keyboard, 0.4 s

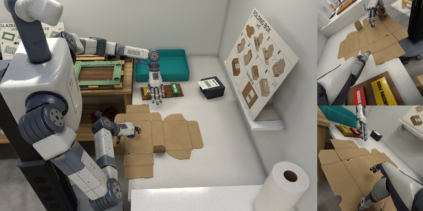R -149 1020 854, 7 99 14, 84 -14 53, 96, tips 16 -12 123, 24 106 124, 6 107 125, -10 40 66, -22 39 60. L -37 1003 1187, -14 98 13, -24 -16 96, 28, tips 56 -104 75, 26 -141 100, 4 -153 102, -18 -145 97, -40 -121 87. Base. Camera 1854, 1 68 73, 100 -1 0

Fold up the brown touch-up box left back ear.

R> a3 f16 s2 i6 l9 L> f29 w1 little 0 1 1
